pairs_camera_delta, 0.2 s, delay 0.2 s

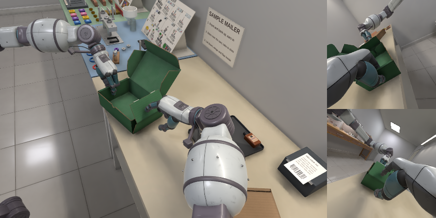R -16 40 836, -39 38 84, -58 -81 10, 30, tips 28 32 155, 30 114 157, 7 50 80. L -232 -84 1023, 11 82 56, -68 -35 64, 0, tips 22 -52 152, 24 -75 154, 9 -57 79. Base. Camera 690, 6 -73 -68

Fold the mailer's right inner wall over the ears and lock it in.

R: position x=-39 y=-25 z=+35 rotation rx=+1.0 ry=-0.4 rz=+0.5 grip=-2 thumb thumb_x=+1 thumb_y=+3 thumb_z=-1 index index_x=+0 index_y=+2 index_z=+0 middle middle_x=+0 middle_y=+0 middle_z=+0 | L: position x=-1 y=+10 z=+10 rotation rx=-0.4 ry=-0.4 rz=+0.4 thumb thumb_x=+4 thumb_y=-29 thumb_z=-14 index index_x=+6 index_y=+30 index_z=-13 middle middle_x=+0 middle_y=+1 middle_z=+0
